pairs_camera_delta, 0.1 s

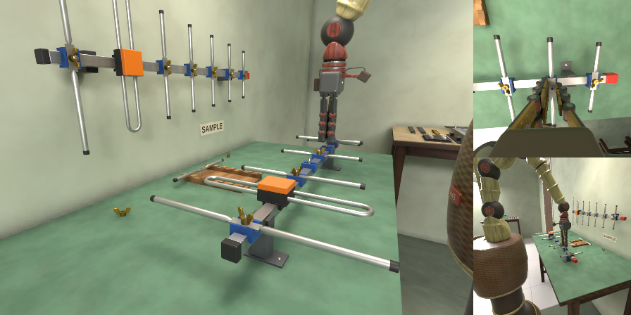R 269 -66 758, 2 95 31, 49 -28 82, 13. Base. Camera 246, 0 -97 -26

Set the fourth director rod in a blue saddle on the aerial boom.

position x=-1 y=+3 z=+1 grip=-4 | base forward=+0 left=+0 turn_left=+0.0
